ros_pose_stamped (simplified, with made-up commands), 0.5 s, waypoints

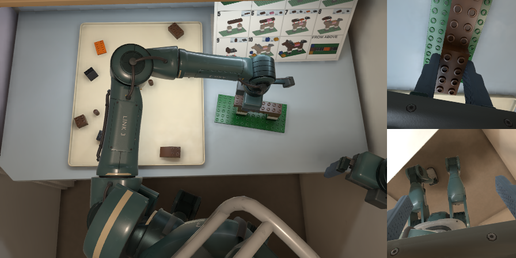R 316 -169 376, 0 0 -100, 0 -100 0, 110. L 490 96 101, 1 0 -100, -96 -30 -1, 31. Base. Camera 112 84 1028, 24 12 -96, 45 -89 0
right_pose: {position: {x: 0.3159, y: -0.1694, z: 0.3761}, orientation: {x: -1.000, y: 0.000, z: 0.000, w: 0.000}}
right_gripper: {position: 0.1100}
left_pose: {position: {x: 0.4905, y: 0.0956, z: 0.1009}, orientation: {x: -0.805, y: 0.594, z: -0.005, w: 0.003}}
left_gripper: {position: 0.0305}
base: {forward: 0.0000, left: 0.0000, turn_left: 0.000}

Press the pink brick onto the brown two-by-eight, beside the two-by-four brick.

right_pose: {position: {x: 0.3159, y: -0.1695, z: 0.3759}, orientation: {x: -1.000, y: 0.000, z: 0.000, w: 0.000}}
left_pose: {position: {x: 0.4900, y: 0.0964, z: 0.1109}, orientation: {x: -0.805, y: 0.594, z: -0.005, w: 0.003}}
left_gripper: {position: 0.0455}
